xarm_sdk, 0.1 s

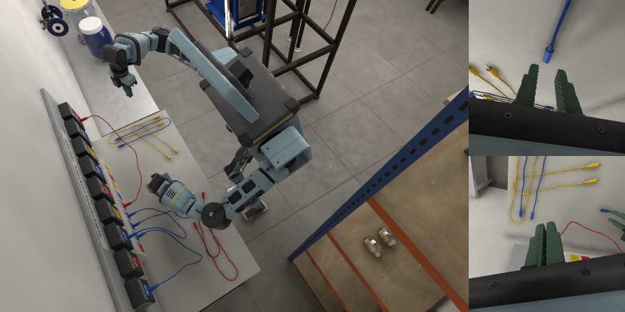R 430 -397 1141, 7 4 -100, -43 90 1, 2. L 501 -90 837, 1 -51 -86, 100 6 -2, 24. Base. Camera 452 580 2128, -24 -41 -88, -86 51 -1
right.set_servo_cartesian([430.0, -396.5, 1141.4, 179.5, 4.5, -154.3])
right.set_gripper_position(17)
left.set_servo_cartesian([501.5, -89.7, 837.2, -178.8, 30.5, 93.9])
left.set_gripper_position(183)
base.move(0.0, 0.0, 0.0)

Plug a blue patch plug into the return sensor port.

right.set_servo_cartesian([430.3, -396.2, 1141.5, 179.5, 4.6, -154.3])
right.set_gripper_position(47)
left.set_servo_cartesian([501.1, -94.8, 824.2, -178.7, 30.4, 94.0])
base.move(0.1, 0.0, 0.0)
